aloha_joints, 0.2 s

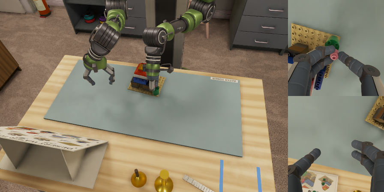R joints -15 12 101 -41 -102 -110, 538 -171 140, 0 0 -100, -39 92 0, 60, tips 0 -39 146, 12 38 147, -12 38 147. L joints -28 -1 106 -20 -72 -147, 474 45 80, -3 -2 -100, 100 7 -3, 5, tips 0 11 145, 12 -10 146, -12 -12 146. Torso joints 628. Base. Camera 1065 198 816, -57 -20 -80, -24 97 -6
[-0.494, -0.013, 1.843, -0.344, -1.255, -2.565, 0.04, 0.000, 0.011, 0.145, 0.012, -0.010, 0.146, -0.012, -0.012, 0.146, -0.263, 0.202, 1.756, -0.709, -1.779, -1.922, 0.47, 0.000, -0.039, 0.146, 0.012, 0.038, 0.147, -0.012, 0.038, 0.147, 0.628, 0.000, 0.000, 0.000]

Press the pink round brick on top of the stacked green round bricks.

[-0.493, -0.018, 1.842, -0.342, -1.248, -2.564, 0.00, 0.000, 0.007, 0.143, 0.012, -0.007, 0.145, -0.012, -0.006, 0.144, -0.263, 0.202, 1.756, -0.709, -1.779, -1.922, 0.48, 0.000, -0.039, 0.146, 0.012, 0.038, 0.147, -0.012, 0.038, 0.147, 0.628, 0.000, 0.000, 0.000]
